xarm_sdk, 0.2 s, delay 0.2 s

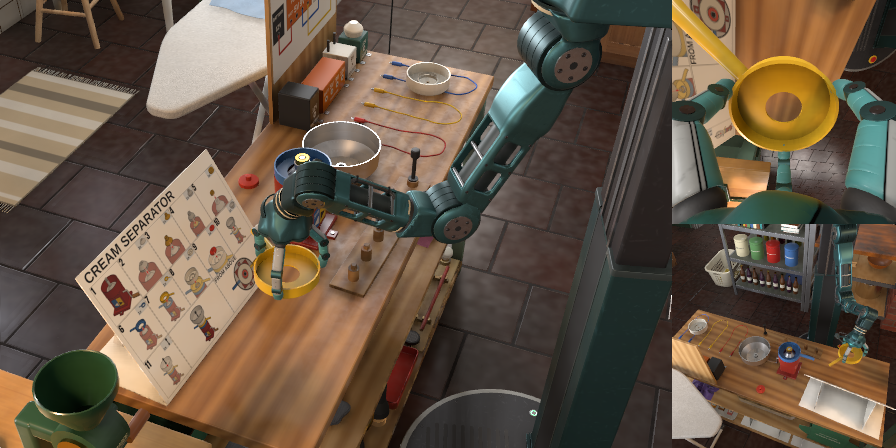R 509 89 186, 0 1 -100, -82 57 0, 117, tips 0 -68 153, 58 34 153, -56 33 153. Base. Camera 309 1237 1290, 7 -76 -65, -99 -11 1
arm.set_servo_cartesian([508.9, 88.5, 186.2, 179.8, 0.5, -125.1])
arm.set_gripper_position(675)
arm.move_thumb(0.0, -68.4, 153.3)
arm.move_index(58.3, 33.7, 153.2)
arm.move_middle(-56.5, 32.6, 153.1)
base.move(0.0, 0.0, 0.0)

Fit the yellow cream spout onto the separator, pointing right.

arm.set_servo_cartesian([514.6, -12.3, 217.8, 180.1, -0.1, -140.8])
arm.set_gripper_position(588)
arm.move_thumb(0.0, -53.2, 154.3)
arm.move_index(35.3, 20.6, 153.2)
arm.move_middle(-34.4, 19.7, 152.8)
